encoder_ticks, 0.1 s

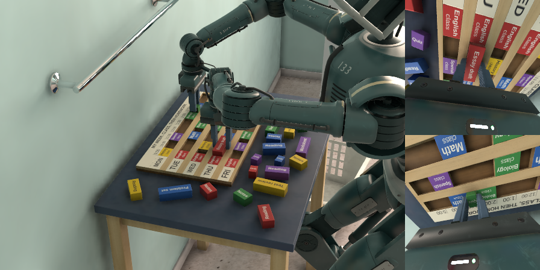R joints 102 45 -122 79 -76 69 -138, 534 -315 38, 0 0 -100, 23 97 0, 20. L joints 91 -5 -104 75 95 -76 -23, 429 -100 33, 0 0 -100, 97 -22 0, 29. Torso joints 274. Base. Camera 289 1384 983, 11 -84 -52, -99 -11 -3
3208,2558,663,2944,1180,2838,482,20,3085,1992,861,2905,3128,1180,1782,29,274,0,0,2048

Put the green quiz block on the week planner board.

3201,2555,663,2940,1179,2833,481,10,3082,1991,860,2902,3127,1181,1779,17,274,0,0,2048
